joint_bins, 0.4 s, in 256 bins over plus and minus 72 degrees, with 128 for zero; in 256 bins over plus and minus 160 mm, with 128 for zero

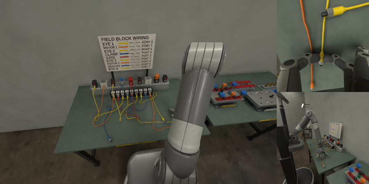R joints 18 32 -19 134 48 16 -86, 397 -236 5, 12 -6 -99, 99 -4 12, 6, tips 0 -19 157, 30 113 167, 0 10 159, -30 115 165. Torso joints 796. Base. Head -8 47. Camera 18 146 815, 67 -9 -73, -14 -99 0

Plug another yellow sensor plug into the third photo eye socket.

139 114 136 138 130 125 117 0 128 130 127 128 126 130 128 125 126 128 123 131 128 128 128 128 128 128
